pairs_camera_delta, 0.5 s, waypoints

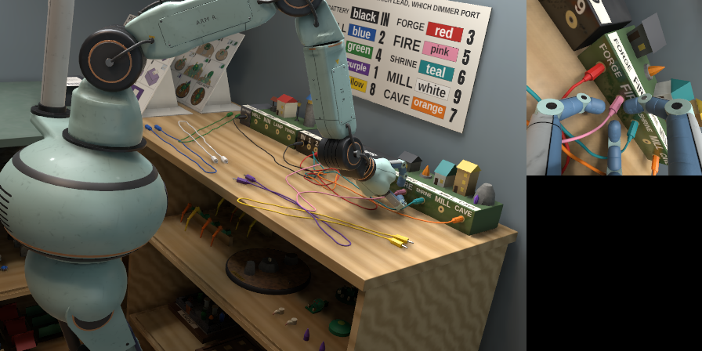R 323 41 1475, 63 36 68, 76 -15 -63, 28, tips 0 -22 133, 19 11 133, -19 11 133. Base. Camera 539, 11 -93 -34

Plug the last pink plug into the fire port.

position x=-12 y=-2 z=-10 rotation rx=+0.0 ry=+0.3 rz=+0.1 grip=+1 thumb thumb_x=+0 thumb_y=+0 thumb_z=+0 index index_x=+0 index_y=+0 index_z=+0 middle middle_x=-1 middle_y=+0 middle_z=+0 | base forward=-1 left=+0 turn_left=+0.0
